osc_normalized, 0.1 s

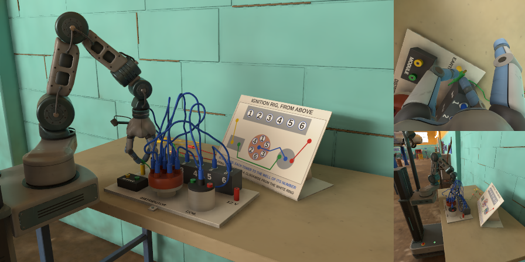R 419 12 63, 1 6 -100, 99 -16 0, 8, tips 0 -14 157, 103 0 153, 0 13 157, -102 0 153. Base. Camera -454 -994 529, 73 62 -27, 64 -77 -2

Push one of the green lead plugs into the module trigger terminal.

[0.007, 0.000, -0.006, 0.000, 0.000, 0.000, 1.00, 0.000, 0.000, 0.000, 0.000, 0.000, 0.000, 0.000, 0.000, 0.000, 0.000, 0.000, 0.000, 0.000, 0.000, 0.000]
